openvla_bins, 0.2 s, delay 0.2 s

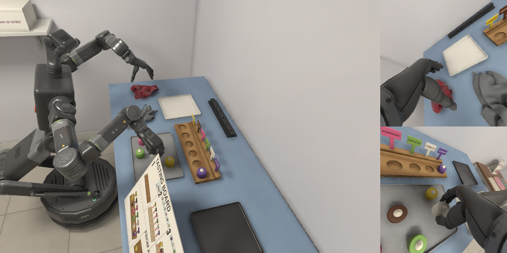R -168 120 1150, -7 75 66, 88 36 -31, 35, tips 15 21 124, 24 71 125, 6 70 125, -10 41 61, -21 40 55. L -282 -281 1433, -7 75 66, -91 21 -35, 96, tips 15 12 123, 21 -106 124, 4 -106 125, -13 -107 122, -28 -104 102. Base. Camera 1770, 7 -75 -66

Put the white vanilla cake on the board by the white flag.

147 128 129 128 128 128 53 128 128 128 128 128 128 128 128 128 128 128 128 128 128 128 128 128 128 128 128 128 255 128 128 128 128 128 128 128 128 128 128 128 128 128 128 128 128 128 128
